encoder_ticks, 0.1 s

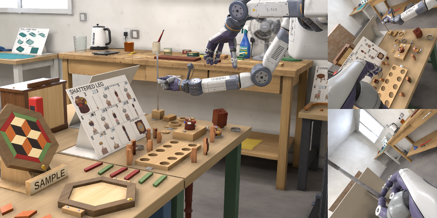R joints 24 5 -3 57 79 28 19, 751 -326 186, 98 18 0, 18 -98 0, 0, tips 17 36 106, 19 53 108, 7 44 63, -10 41 57, -22 41 52. L joints 41 98 -39 125 111 -54 -27, 400 330 369, 0 0 -100, -62 78 0, 96, tips 15 12 123, 21 -106 124, 4 -106 125, -12 -107 122, -28 -104 102. Torso joints 816. Base. Camera 386 1975 587, 14 -96 -23, -99 -14 0
2325,2108,2009,2696,2946,2370,2269,0,17,36,106,19,53,108,7,44,63,-10,41,57,-22,41,52,2509,3163,1599,3474,3315,1439,1742,96,15,12,123,21,-106,124,4,-106,125,-12,-107,122,-28,-104,102,816,0,0,2048

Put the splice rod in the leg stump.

2315,2091,2044,2748,2986,2343,2187,0,19,41,103,20,48,105,7,45,63,-10,42,56,-21,42,51,2509,3163,1599,3474,3316,1439,1742,96,15,12,123,21,-106,124,4,-106,125,-13,-107,122,-28,-104,102,816,0,0,2048
